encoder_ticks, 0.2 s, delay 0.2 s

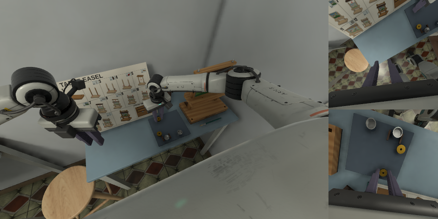R joints 67 25 -91 71 -107 73 -139, 517 -152 748, 0 0 -100, -14 99 0, 25. L joints 75 37 -78 113 -100 97 52, 401 129 927, 0 0 -100, -38 -92 0, 30. Torso joints 390. Base. Head -23 53. Camera 139 -29 1351, 56 -24 -80, -39 -92 0
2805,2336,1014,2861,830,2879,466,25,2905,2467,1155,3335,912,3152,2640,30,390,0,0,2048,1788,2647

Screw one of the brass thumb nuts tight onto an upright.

2830,2354,1022,2901,841,2909,480,1,2905,2467,1155,3336,912,3152,2640,30,390,0,0,2048,1788,2647
